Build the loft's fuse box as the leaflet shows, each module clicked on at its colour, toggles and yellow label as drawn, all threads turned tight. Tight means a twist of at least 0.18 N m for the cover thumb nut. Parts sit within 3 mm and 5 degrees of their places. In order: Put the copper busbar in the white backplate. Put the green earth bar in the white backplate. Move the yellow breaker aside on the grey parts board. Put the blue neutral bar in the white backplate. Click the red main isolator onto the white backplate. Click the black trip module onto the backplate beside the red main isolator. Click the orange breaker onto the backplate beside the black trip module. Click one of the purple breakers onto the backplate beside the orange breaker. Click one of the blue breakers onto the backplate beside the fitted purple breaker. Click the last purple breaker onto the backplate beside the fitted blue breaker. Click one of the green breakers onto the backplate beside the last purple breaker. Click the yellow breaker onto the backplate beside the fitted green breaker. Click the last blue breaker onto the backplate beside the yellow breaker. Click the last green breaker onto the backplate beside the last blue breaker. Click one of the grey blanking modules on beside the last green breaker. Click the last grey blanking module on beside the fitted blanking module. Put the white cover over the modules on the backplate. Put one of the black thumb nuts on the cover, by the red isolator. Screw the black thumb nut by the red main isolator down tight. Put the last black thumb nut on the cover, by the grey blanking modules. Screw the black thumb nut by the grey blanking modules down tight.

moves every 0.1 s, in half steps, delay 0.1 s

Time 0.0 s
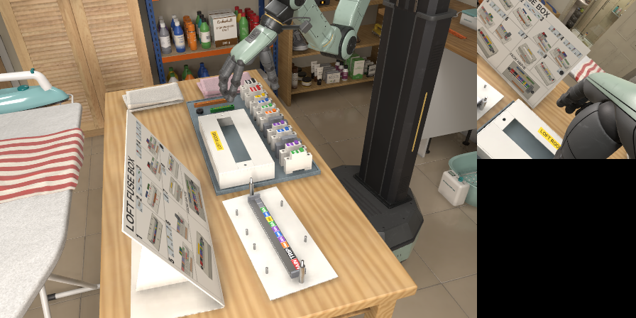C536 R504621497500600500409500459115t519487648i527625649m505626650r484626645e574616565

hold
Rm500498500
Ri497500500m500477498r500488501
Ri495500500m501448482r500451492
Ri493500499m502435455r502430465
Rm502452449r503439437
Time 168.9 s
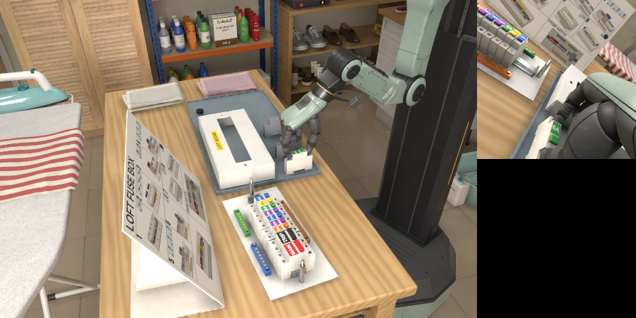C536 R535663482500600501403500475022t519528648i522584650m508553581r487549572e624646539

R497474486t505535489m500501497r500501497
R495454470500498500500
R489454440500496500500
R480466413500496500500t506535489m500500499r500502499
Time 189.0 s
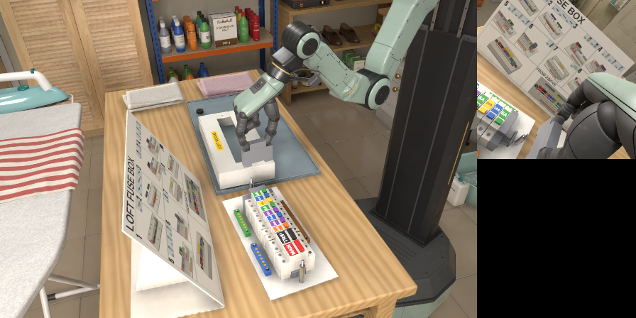C536 R505639458501600501406501467022t519528648i520585650m508554575r487552567e587632512

R493584474
R498578496
R500558502
R500530502
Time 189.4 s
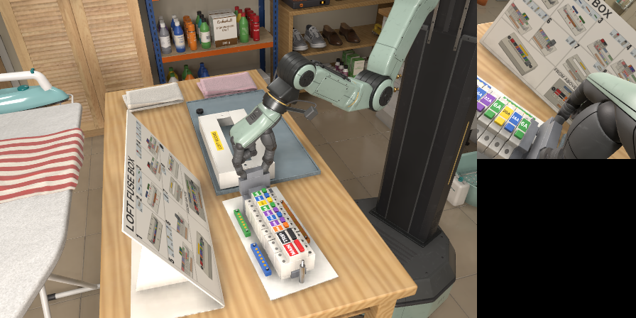C536 R503654449502600501406502466022t519528648i520585650m508554575r487552567e590633511

R500512502
hold
hold
hold
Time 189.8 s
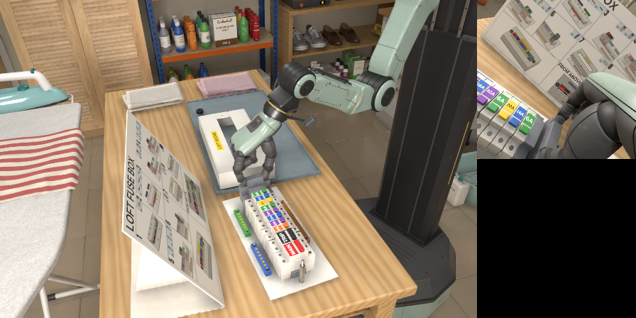C536 R503658449501600500406501466022t519528648i520585650m508554575r487552567e591634512

hold
R502502496500502502500
R504504492500502504500
R504510492t505535488
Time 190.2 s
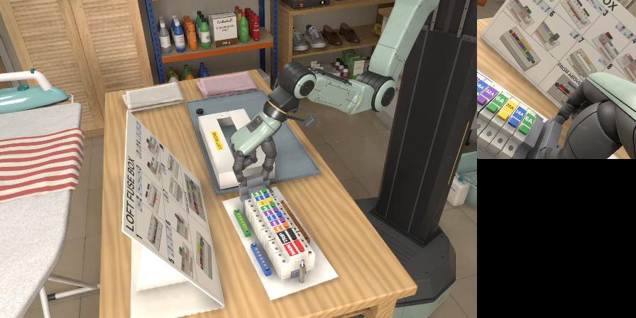C536 R503658449500600500406500466022t519528648i520585650m508554575r487552567e592634512

R504514496
R502518498
R500518500
R500518500
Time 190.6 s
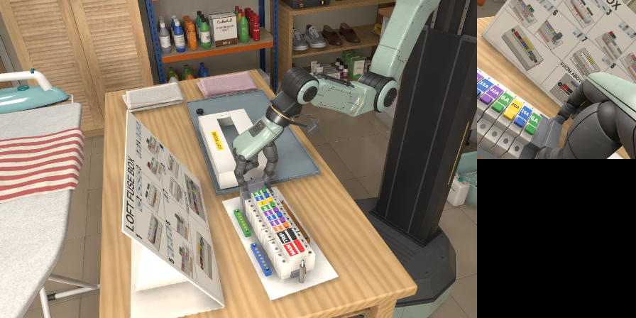C536 R504661448499600500406499467022t520528648i520585650m508554575r487552567e593635513

R500520502
R502520502
R502522502502502498500
R500522502
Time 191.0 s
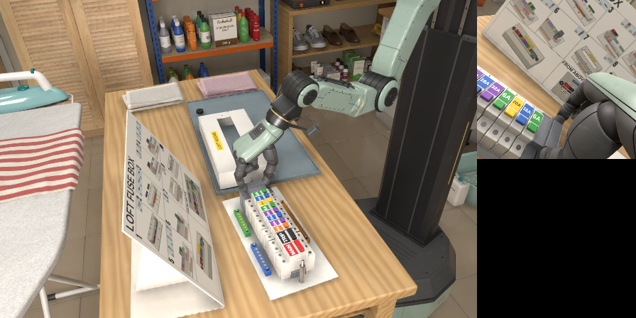C536 R503662448498600500406498466022t520529648i520585650m508554575r487552567e593635513

hold
R502508502
R502490502
R502490500
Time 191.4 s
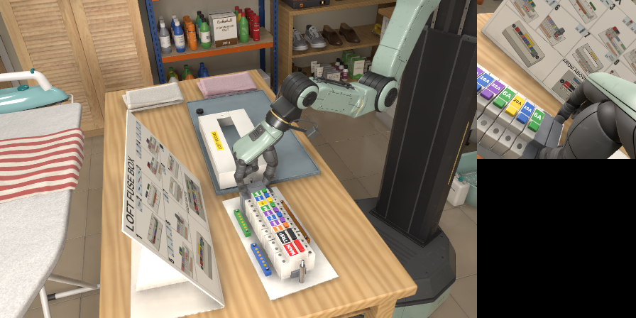C536 R503663448499600501406499467022t520529648i520585650m508554575r487552567e593635513

R502490500t504533489
hold
Rt504532490i505467489
Rt503524494i503475493
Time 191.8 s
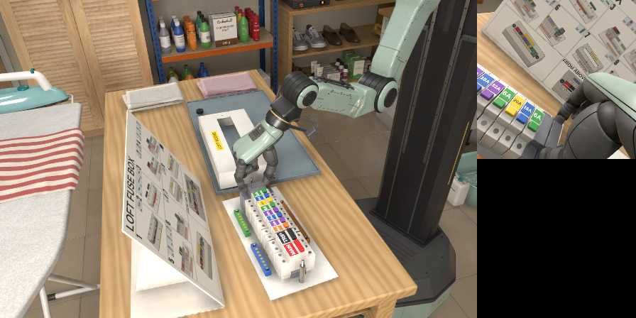C536 R503663448499600501406500467022t520528648i520585650m508554575r487552567e593635513

R500494500t501508499i501491499
R500496502t500500499i500501500
R502498502t500500499
Ri500501500
Rt500499500
Rt500497501i500502500
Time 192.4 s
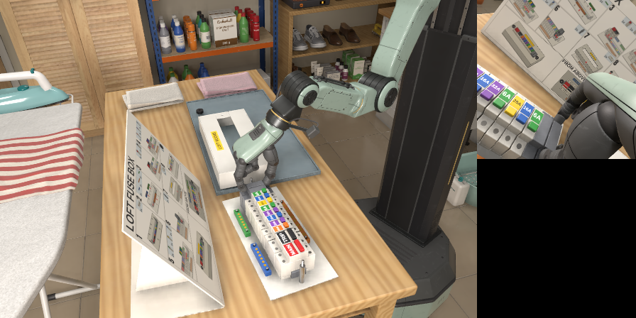C536 R504662448499600501406500467025t520527648i520588650m508554575r487552567e593635513

Rt500492501i500506500m500499504r500498504
Rt500492500i500508499m500499507r500497507
R500500500t500495500i500505500m500500507r500497509
R498500502i500501500m500500507r500498507
R491498516i500498500m500500507r500499505
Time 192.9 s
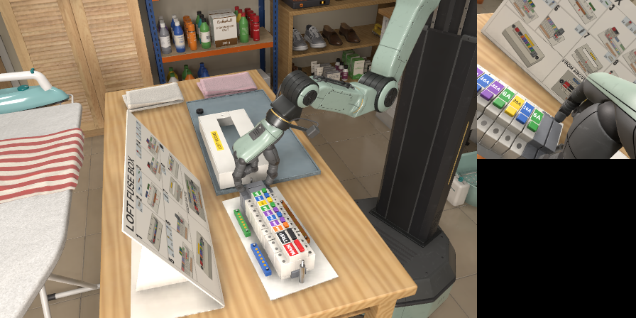C536 R504662448499600501406500467036t519519648i520595650m508553582r487549573e593635513

R483494533t500501500m500499506r500500503
R476490549500502498500r500500502
R471488557502502496500
R476486547r500500501
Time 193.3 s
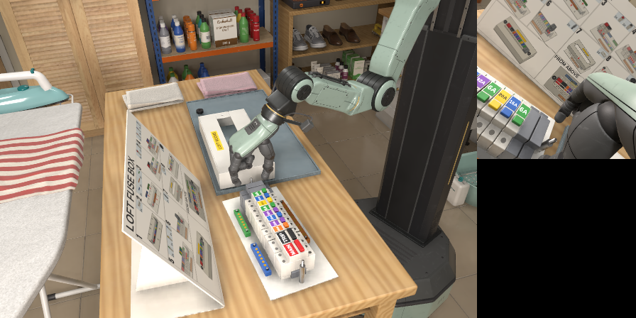C536 R500661455500600501405500468035t519519648i520593650m508552589r487548579e592635515

R483484531500502498500
R493490514
hold
hold
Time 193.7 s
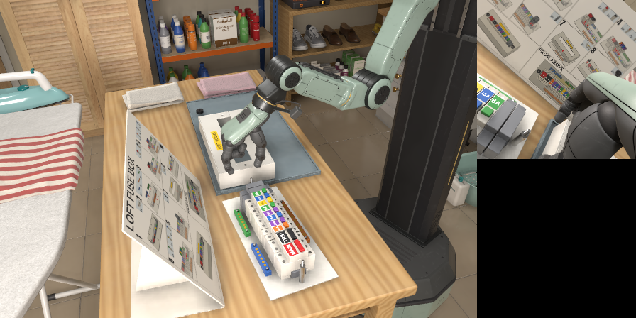C536 R497658462502600501405502469035t519519648i520593650m508552589r487548580e589635517

hold
Rt500497501i500505501m500500505r500500501
Rt500487502i502513502m499503524r500498515
Rt500477501i505524501m498528549r498513546
Rt500474498i506523499m497564553r497547563
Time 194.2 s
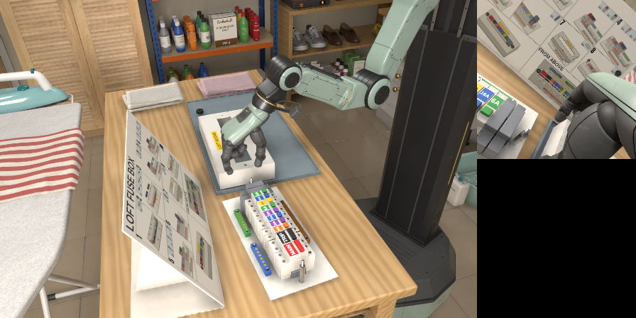C536 R497658462502600501405502469041t519515649i520599651m508551597r487547583e589635517

Rt500480497i505515498m499562535r496575548
Ri503509498m500542511r499565520
Rm500520500r500536501
Rm500511500r501513498
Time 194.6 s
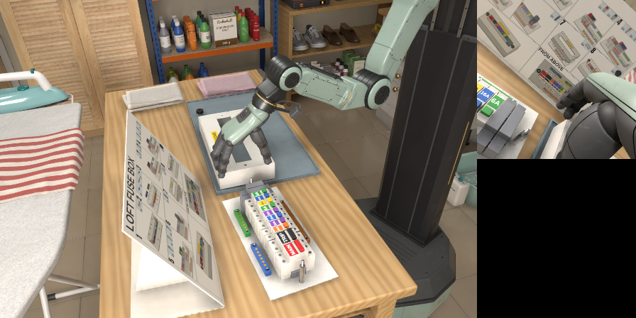C536 R497658462502600501405502469112t519488648i526622650m505615650r483613647e589635517

hold
Rm500502500
R500498502t500507502i500498501m500498500r500498500
R495482512t500510501i500495501m500494500r500494500
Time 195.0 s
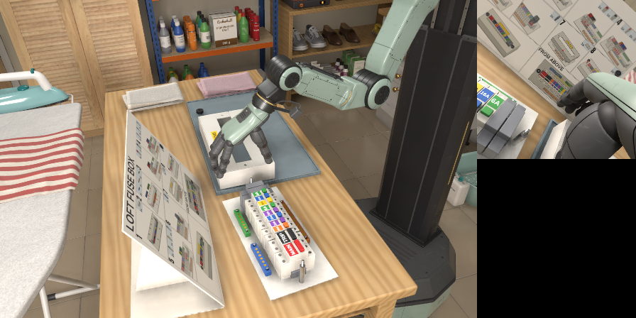C536 R497658462502600501405502469115t519487647i527625649m505626650r484626645e589635517

R485468527t500513501i500492501m500491500r500491500
R472470551502502498500t500512500i500491500m500490500r500490500
R461482574502504496500t500510500i500490500m500489500r500489500
R456492584500504496500t500505500i500490500m500489500r500489500
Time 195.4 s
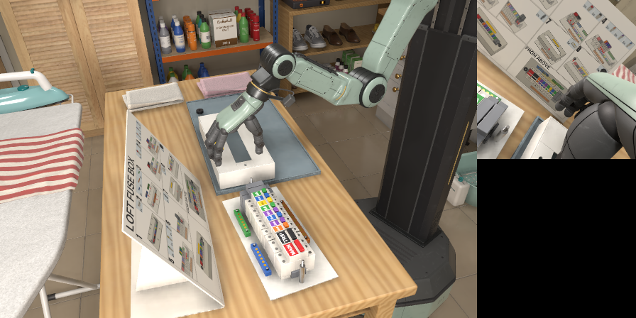C536 R492653470503600502405503470094t519502649i527615650m505615650r484615645e587634519

R456498586502504496500t500505500i500490500m500489500r500494500
R458500584502504496500t500504500i500496500m500495500r500495500
R458500582502504496500i500496500m500496500r500496500
R458508582502504496500t500503500i500499500m500499500
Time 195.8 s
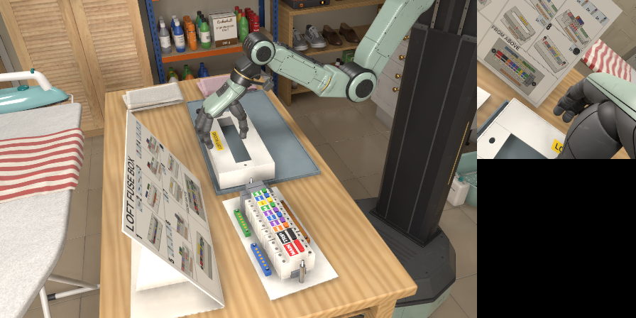C536 R483653489506600502404506473078t519508649i527605650m505604650r484606645e581632525

R461518576t501512500i500493500m500496500
R472526551500502498500t500501500i500499500m500499500
R485530527t500498500
R496520508
